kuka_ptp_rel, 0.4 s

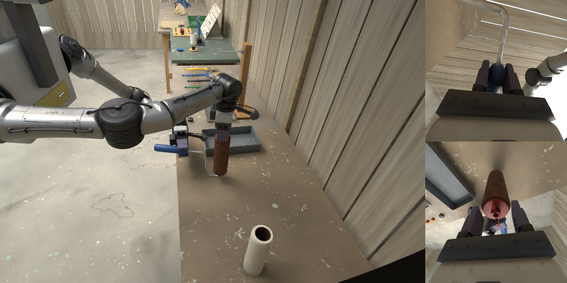R joints 88 0 -81 43 83 -93 46, 676 -6 237, 0 2 -100, -6 -100 -2, 55. L joints 32 27 -48 93 122 -33 10, 529 5 127, 24 -97 0, -1 0 100, 28. Torso joints 382. Base. Camera 652 -710 753, -1 78 -62, 100 5 4

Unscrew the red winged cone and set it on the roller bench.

R: PTP_REL {A1 -0.04, A2 -0.10, A3 0.00, A4 -0.34, A5 -0.05, A6 0.07, A7 -0.25}
R: GRIP(15.0)
L: GRIP(0.8)
